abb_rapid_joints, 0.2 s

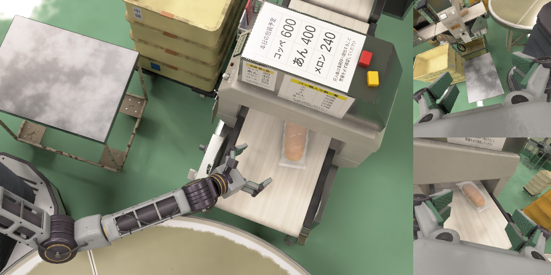R joints -11 41 54 76 52 -44 159, 418 -940 968, 71 -51 -49, -58 -81 0, 112. L joints 39 44 -20 130 -83 88 -24, 423 77 1197, 5 -74 -67, -100 -1 -7, 112. Torso joints 397. Camera -53 -939 2669, 28 9 -96, 36 -93 2
T_ROB_R: MoveAbsJ [-10.9,40.7,54.0,76.2,51.5,-44.0,158.9], vmax, fine, tool0;
T_ROB_R: g_MoveTo 111.9;
T_ROB_L: MoveAbsJ [39.4,43.9,-20.1,130.4,-83.4,87.8,-24.1], vmax, fine, tool0;
T_ROB_L: g_MoveTo 112.0;
Set_torso [397.3];

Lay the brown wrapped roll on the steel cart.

T_ROB_R: MoveAbsJ [-11.2,41.0,54.0,76.4,51.6,-44.1,159.2], vmax, fine, tool0;
T_ROB_L: MoveAbsJ [39.8,43.8,-20.1,130.3,-83.2,87.9,-23.8], vmax, fine, tool0;
Set_torso [386.9];
